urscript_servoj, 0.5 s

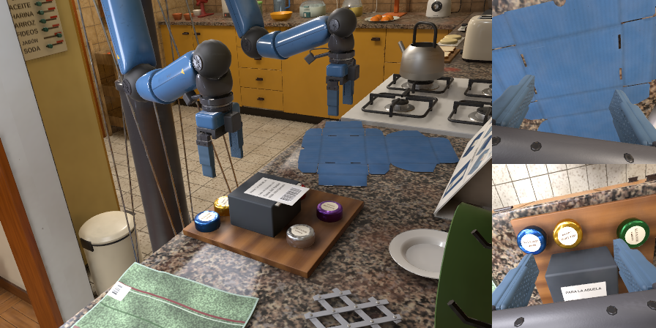R joints 15 2 112 0 -114 -15, 424 -309 134, 0 0 -100, 0 100 0, 94. L joints -11 16 94 0 -110 11, 516 128 134, 0 0 -100, 0 100 0, 94. Torso joints 841. Base. Camera 973 -999 542, -52 74 -43, 83 55 -8
servoj([0.2649, 0.0378, 1.9469, -0.0001, -1.9852, -0.2652]) # right
rq_move(0) # right
servoj([-0.1976, 0.2715, 1.6427, -0.0001, -1.9148, 0.1977]) # left
rq_move(0) # left
set_torso([0.841])
set_base([0.000, 0.000, 0.0000])

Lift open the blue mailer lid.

servoj([0.2509, 0.0419, 1.9434, -0.0050, -1.9867, -0.2531]) # right
servoj([-0.1867, 0.2754, 1.6323, 0.0046, -1.9095, 0.1883]) # left
set_base([0.030, 0.050, -0.0023])
